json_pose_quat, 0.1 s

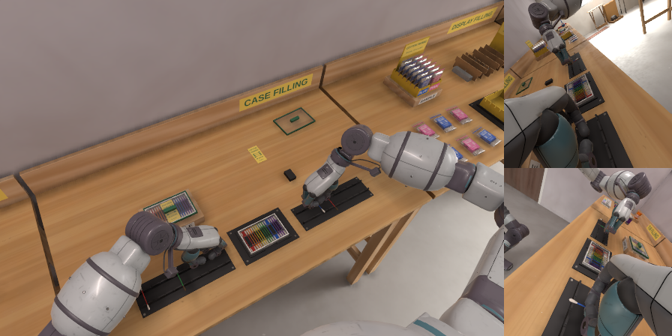R 615 -382 35, -3 -1 -100, 10 100 -1, 0, tips 24 50 133, 28 65 135, 9 55 83. L 628 4 35, -6 0 -100, -3 100 0, 0, tips 24 -44 133, 27 -72 135, 9 -55 93. Base. Camera 200 160 1025, 51 -35 -79, -53 -85 3
{"right": {"position": [0.615, -0.382, 0.035], "rotation": [0.013, -0.048, -0.999, 0.005], "gripper": 0.000, "thumb": [0.024, 0.050, 0.133], "index": [0.028, 0.065, 0.135], "middle": [0.009, 0.055, 0.083]}, "left": {"position": [0.628, 0.004, 0.035], "rotation": [0.030, 0.015, -0.999, 0.001], "gripper": 0.000, "thumb": [0.024, -0.044, 0.133], "index": [0.027, -0.072, 0.135], "middle": [0.009, -0.055, 0.093]}, "base": [0.000, 0.000, 0.000]}

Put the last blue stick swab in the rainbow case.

{"right": {"position": [0.618, -0.337, 0.034], "rotation": [0.012, -0.047, -0.999, 0.002], "thumb": [0.024, 0.052, 0.132], "index": [0.028, 0.062, 0.134], "middle": [0.009, 0.054, 0.084]}, "left": {"position": [0.628, 0.055, 0.034], "rotation": [0.025, 0.015, -1.000, -0.002]}}
